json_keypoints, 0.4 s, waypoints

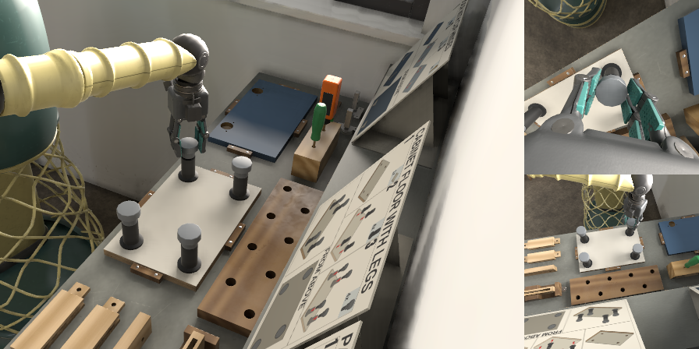R 548 203 119, 0 0 -100, 48 88 0, 45. Camera 1275 -552 894, -43 64 -63, 79 61 9
{"arm": {"points": [547.8, 202.6, 238.8, 532.2, 174.1, 118.8, 563.8, 231.3, 118.9]}}

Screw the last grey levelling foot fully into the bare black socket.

{"arm": {"points": [548.1, 202.5, 238.5, 530.7, 180.9, 118.5, 565.8, 224.2, 118.6]}}
